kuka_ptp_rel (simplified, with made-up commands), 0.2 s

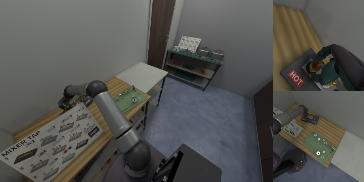R joints 10 64 24 54 5 33 -44, 772 86 85, 2 2 -100, 81 58 2, 45, tips 15 17 124, 24 77 125, 6 77 126, -10 40 66, -22 39 60. Torso joints 685. Base. Camera -3 90 756, 46 -56 -68, -77 -64 0

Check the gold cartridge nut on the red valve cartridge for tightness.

PTP_REL {A1 0.00, A2 0.26, A3 0.02, A4 -0.13, A5 -0.01, A6 -0.10, A7 -0.10}
GRIP(44.7)
